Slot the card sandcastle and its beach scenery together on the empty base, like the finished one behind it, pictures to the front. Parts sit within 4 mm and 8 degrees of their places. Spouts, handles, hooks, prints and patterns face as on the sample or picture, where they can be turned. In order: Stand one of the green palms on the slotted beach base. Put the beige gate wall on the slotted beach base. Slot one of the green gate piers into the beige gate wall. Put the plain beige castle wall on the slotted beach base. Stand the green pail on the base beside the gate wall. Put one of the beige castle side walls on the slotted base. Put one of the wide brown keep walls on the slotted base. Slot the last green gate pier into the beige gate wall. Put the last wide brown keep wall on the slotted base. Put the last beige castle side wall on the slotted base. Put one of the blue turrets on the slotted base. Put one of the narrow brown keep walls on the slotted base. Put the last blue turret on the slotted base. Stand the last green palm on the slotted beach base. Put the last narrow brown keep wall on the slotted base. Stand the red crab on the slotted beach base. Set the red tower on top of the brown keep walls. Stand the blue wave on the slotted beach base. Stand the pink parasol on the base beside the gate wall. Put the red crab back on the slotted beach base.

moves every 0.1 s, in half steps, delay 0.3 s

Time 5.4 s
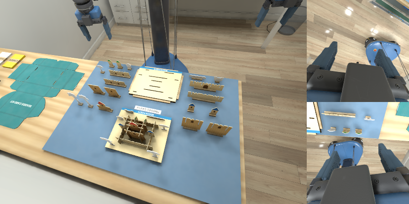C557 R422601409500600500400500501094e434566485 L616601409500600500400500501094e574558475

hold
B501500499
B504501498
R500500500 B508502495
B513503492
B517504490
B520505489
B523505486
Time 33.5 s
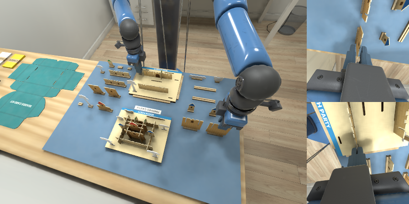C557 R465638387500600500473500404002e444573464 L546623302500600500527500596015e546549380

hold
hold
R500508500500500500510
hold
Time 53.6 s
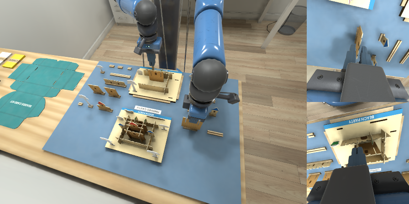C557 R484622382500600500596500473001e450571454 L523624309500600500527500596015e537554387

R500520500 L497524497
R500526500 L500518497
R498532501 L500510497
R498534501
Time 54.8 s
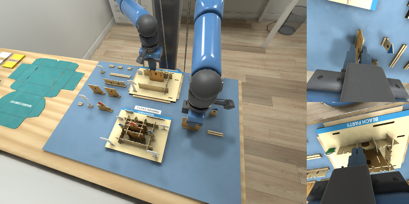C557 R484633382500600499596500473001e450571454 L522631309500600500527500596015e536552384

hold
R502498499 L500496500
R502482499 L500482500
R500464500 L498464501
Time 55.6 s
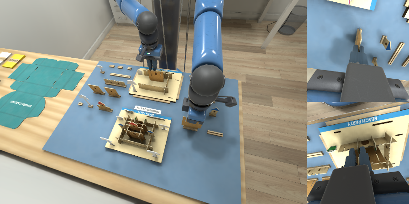C557 R484629382500600500596500472012e450571454 L522625309500600500527500596002e536553386

R419476488500552500500 L447458582
R413490487500558500500 L443472588
R412500486500566500500 L440486590
R412506486501572502500 L440496590
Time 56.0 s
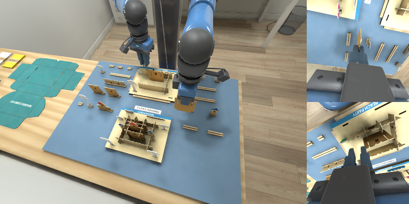C557 R473619380500600500585500447015e448571455 L514611322500600499527501596002e535561397

R413514487501574502500 L442508592
R414520489498572501500 L443518590
R417530489498568501500 L445530586
R423538490501562502500 L448542581
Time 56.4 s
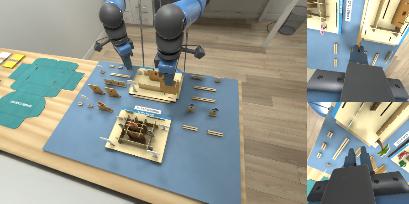C557 R451620377500600500540500408015e444572456 L499608344500600500527500596002e533568414

R440544491501554502500 L456556566
R459548492498548501500 L468564548
R479538494498536501500 L484554527
R493524498500522500500 L495536510
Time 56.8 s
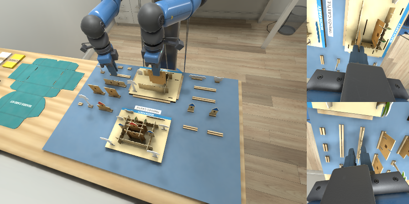C557 R434628375500600501493501400015e441571454 L487618362500600500527500596002e535571425

R500512500500512500500 L500518503
hold
hold
hold
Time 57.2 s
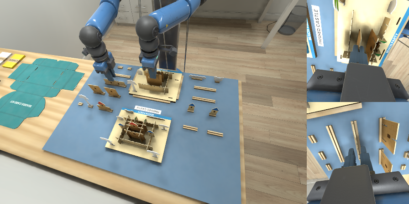C557 R431634374500600500473500404015e441571453 L485626365500600500527500596002e535571427

R500508500 L500502500
R500518500 L500506500
R501526502 L500510500
R501530502 L498512501
R500526500 L498516501
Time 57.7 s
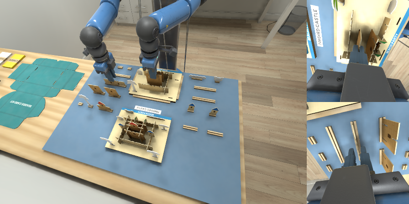C557 R432635374500600500473500404015e441571453 L485627365500600500527500596002e535571428

R500516500 L500520500
R500508500
L501508502
hold
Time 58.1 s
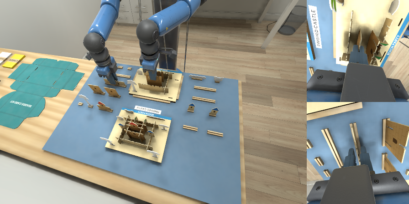C557 R432641374500600500473500404015e441571452 L485629365500600500527500596002e535571427

hold
R500500500500500500485 L500506500502500499510
hold
L501506502500500500500
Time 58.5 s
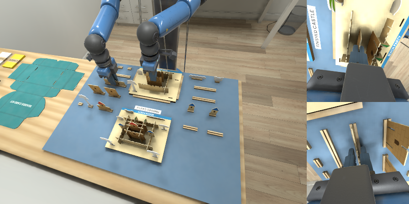C557 R432642374500600500473500404015e441571452 L485631365500600500527500596002e535571428

hold
hold
hold
R500490500 L500492500
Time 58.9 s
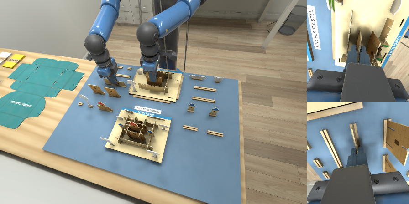C557 R432642374500600500473500404002e441571452 L485631366500600500527500596012e535571428

R500476500 L500482500
R503462503500494500500 L502470499
R508456506500484500500 L503458497
R519458513500472500500 L514456488500500500504
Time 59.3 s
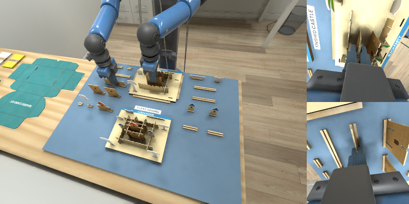C557 R432641374500600500473500404002e441571453 L485630365500600500527500596012e535571428

R535464523501462502500 L534466471
R552472530501452502500 L550478457
R562478529500444500500 L560490447
R568484524500436500500 L566498441
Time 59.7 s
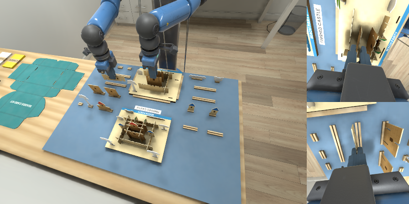C557 R435632376500600500489500401002e442572457 L487622363500600500527500596012e536571426

R567488514502430499500 L567500440
R565492502502428499500 L566502441
R566496488500428497500 L564504443
R566498478502432499500 L564506443
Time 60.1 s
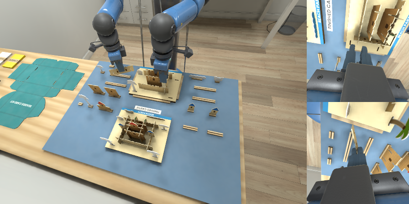C557 R449627382499600500534500406002e443572462 L501620351500600500527500596016e537570421

R562498471500436500500 L566510441
R553500470499442498500 L560516447
R543502474499450498500 L549520456
R528502481500460500500 L535522470
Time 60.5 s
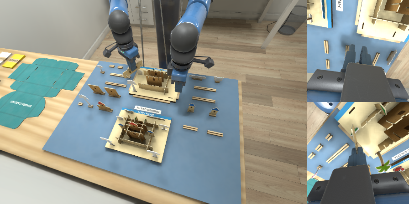C557 R461626380499600500574501432002e445572458 L514621340500600500527500596016e538569416

R513504491500470500500 L517520486
R506504498499482498500 L505512496
hold
hold
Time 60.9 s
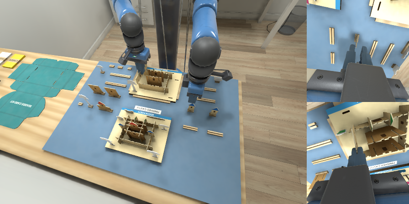C557 R472627374499600500595501468002e449570450 L526626330500600500527500596016e540566408

L500500500
hold
R500502500 L500506500
R501506502 L499514498
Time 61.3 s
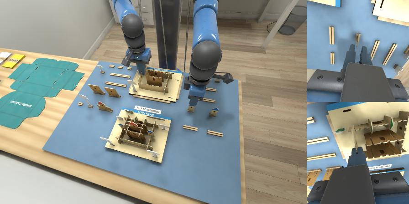C557 R472627374500600500596500473002e449570450 L526627330500600500527500596016e540566408

R500508503 L497526500
R500510503 L498536501
R500516500 L501536502
R500524500 L500526500
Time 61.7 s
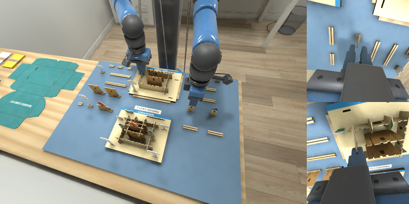C557 R472628374500600500596500473002e449570450 L526629330500600500527500596016e540566408

R499530498 L500514500
R499532498
R500532500
R500534500 L500500500
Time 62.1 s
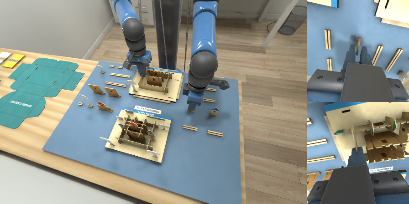C557 R472632374500600500596500473002e449570450 L526636330500600500527500596016e540566407

R498528501
R500514500
hold
hold
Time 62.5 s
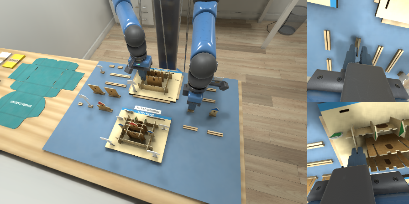C557 R472638374500600500596500473002e449570450 L526636330500600500527500596016e540566407

hold
R500506503500500500510 L499500498500500500484
hold
hold
R500504500
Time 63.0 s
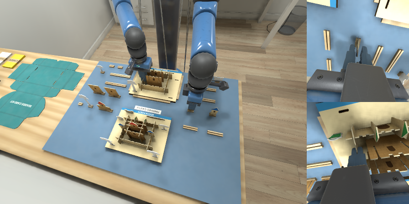C557 R472639374500600500596500473002e449570449 L526637330500600500527500596016e540566407

hold
hold
R502490499 L501492502
R502478499 L500480500
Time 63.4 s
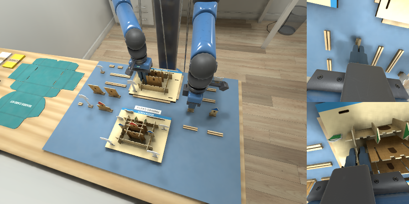C557 R472640374500600500596500473012e449570450 L526637329500600500527500596002e540566407

R500462500 L497460505
R498446501500504500500 L490440519
R486444499500514500503 L480432538
R464454494500528500500 L469436556
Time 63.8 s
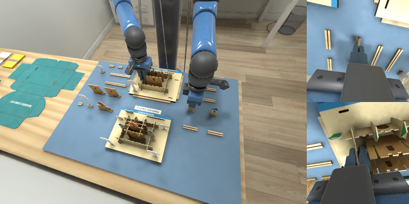C557 R472637374500600500596500473012e449570450 L525633330500600500527500596002e540566408

R441468490500538500500 L459448569
R426476487501546502500 L452460573
R418482483501552502500 L446470572
R416488482500558500500 L440476572
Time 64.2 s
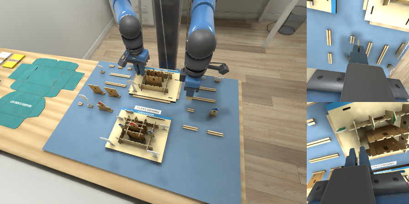C557 R467626372500600500591500459015e447571450 L520619339500600499527501596002e540569418

R416492482500564500500 L435484569
R416494482500566500500 L428490564
R415498483498566501500 L422494556
R415500483500566503500 L417500550
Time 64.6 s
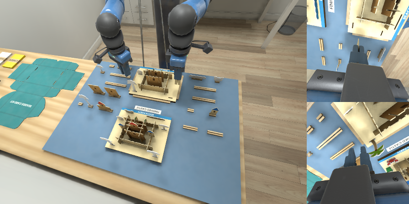C557 R448622369500600500566500425015e443570448 L508613355500600499527501596002e540571427

R415500483501562502500 L413506543
R416500482500558500500 L413516537
R423504484500552500500 L419526532
R434508488501546502500 L431534524
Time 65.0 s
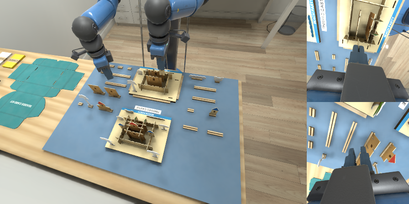C557 R429622365500600500521500402015e439569443 L490612367500600500527500596002e536571429

R454512492500536503500 L453534516
R478514495498524501500 L477528507
R493510498500514500500 L493518504
R500504500500506500500 L498508501
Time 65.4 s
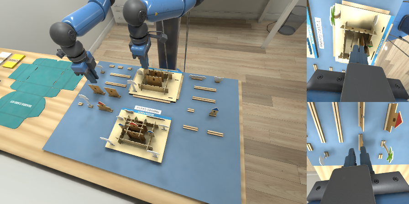C557 R413623362500600501482501402015e434567439 L474618373501600500527500596002e531570427

hold
hold
hold
R499510498 L500502500
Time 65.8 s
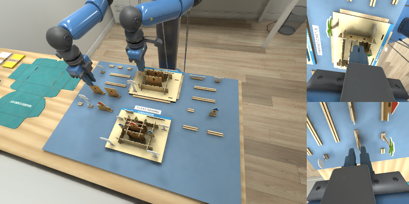C557 R411625361500600500473500404015e433567438 L472622374500600500527500596002e531570427

R497520497 L502506499
R497526497 L502510499
R500530500 L500512500
R500526503 L500520500
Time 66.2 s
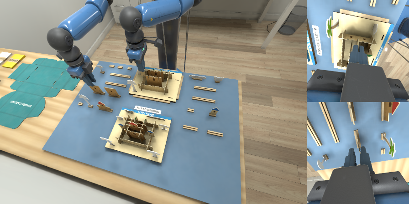C557 R411628361500600500473500404015e433566438 L472622374500600500527500596002e531570427

R501518504 L500526500
L501530502
R501502502 L501530502
L501520502
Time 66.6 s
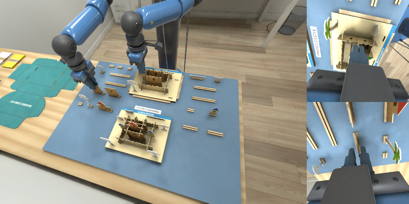C557 R411633361500600500473500404015e433566437 L472626373500600500527500596002e531570427

hold
hold
R500500500500500500485 L500506500502500499510
hold
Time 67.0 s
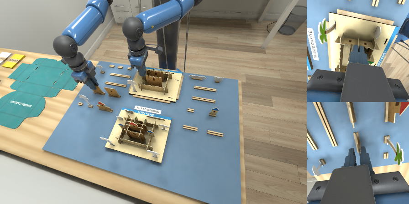C557 R411633361500600500473500404015e433566438 L472630374500600500527500596002e531570427

L503506500500500500500
hold
L499498498
hold
R500492500 L498490501
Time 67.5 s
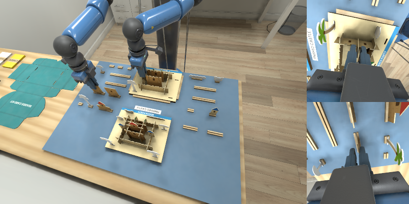C557 R411633361500600500473500404001e433566438 L472631374500600500527500596012e531570427

R500480500 L501476502
R507460502500494500500 L504460499
R517438501500482500500 L509448495
R535428501500472500500 L527450482500500500503
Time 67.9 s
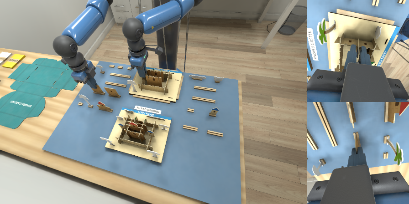C557 R411632361500600500473500404001e433566438 L472629374500600500527500596012e531570427

R558430503500468500500 L555466463
R573442506500464500500 L578484450
R582452507500458500500 L585494443
R587460507500454500500 L587500442
